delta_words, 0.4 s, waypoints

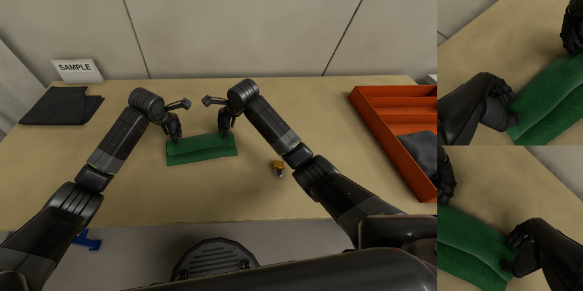R 21 540 458, -7 95 -29, -22 27 94, 33, tips 15 23 124, 21 70 126, 4 71 125, -12 71 122, -28 73 109. L -157 540 428, 14 95 -27, 5 -28 -96, 32, tips 15 -23 125, 21 -70 126, 4 -70 126, -13 -71 122, -28 -73 109. Base. Head -8 52. Camera 586, 0 81 59, 100 0 0

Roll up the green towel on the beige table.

R down 13 away 4 tipaway 3 close 1t500500500i500500500m500500500r500500500l500500500 L right 1 down 14 near 2 tipaway 3 open 1t500500500i500500500m500500500r500500500l500500500 B500500500
